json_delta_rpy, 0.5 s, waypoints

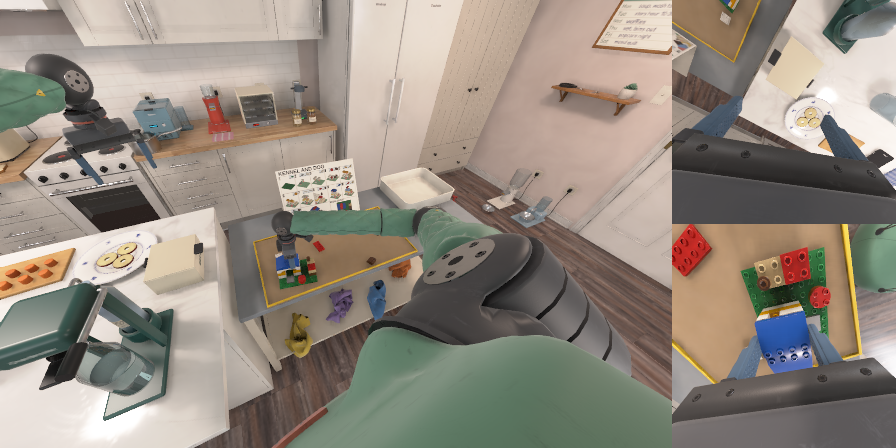R 667 -340 91, 0 -1 -100, -86 52 0, 63. L 899 -36 533, 0 0 -100, 0 100 0, 110. Camera 125 -63 846, 52 -51 -69, -70 -71 0

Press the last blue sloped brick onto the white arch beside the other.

{"right": {"position": {"x": 0.2, "y": 0.8, "z": -1.4}, "rotation": {"roll": 0.0, "pitch": 0.0, "yaw": 0.1}, "grip": 0.48}, "left": {"position": {"x": 0.5, "y": 0.0, "z": -0.4}}}
